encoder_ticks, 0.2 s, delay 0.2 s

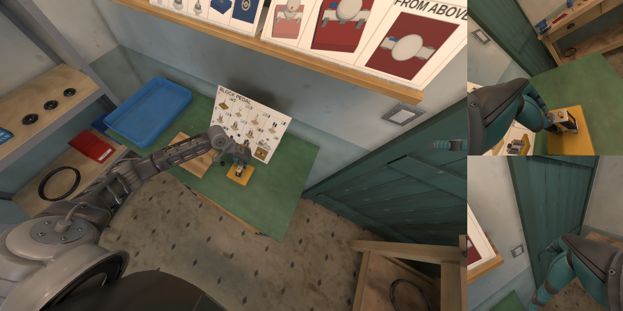R joints 113 61 -84 121 -115 98 -55, 539 -258 612, 49 29 -82, 50 -87 0, 96, tips 15 -12 123, 21 106 124, 4 106 125, -13 107 122. L joints 22 38 -37 100 63 -63 -35, 491 151 146, 0 1 -100, -40 92 1, 2, tips 16 -35 124, 16 -60 125, 6 -44 69, -10 -40 61. Torso joints 523. Base. Head 31 64. Camera 213 32 846, 38 22 -90, 51 -86 0
3337,2740,1096,3420,735,3167,1417,96,15,-12,123,21,106,124,4,106,125,-13,107,122,2299,2485,1623,3183,2770,1327,1644,2,16,-35,124,16,-60,125,6,-44,69,-10,-40,61,523,0,0,2048,2395,2775

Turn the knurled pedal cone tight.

3337,2741,1096,3420,735,3167,1417,96,15,-12,123,21,106,124,4,106,125,-13,107,122,2494,2394,1513,2930,3003,1039,1043,0,16,-43,121,17,-51,122,6,-44,64,-10,-42,56,523,0,0,2048,2395,2775
